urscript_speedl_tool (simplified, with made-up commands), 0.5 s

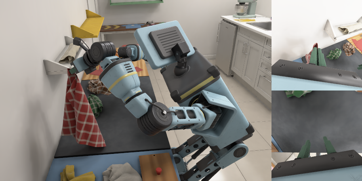R -85 645 1338, 2 97 -24, -6 24 97, 45. L -280 351 873, -73 53 44, 52 1 85, 2. Base. Camera 1600, -2 46 89, 100 4 0

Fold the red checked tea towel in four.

right: speedl(in_tool([0.000, 0.000, 0.000, 0.00, 0.00, 0.00]), a=5)
right: rq_move(152)
left: speedl(in_tool([-0.079, 0.051, 0.035, -0.11, -0.17, 0.06]), a=5)
left: rq_move(245)
set_base([0.000, 0.000, 0.000])
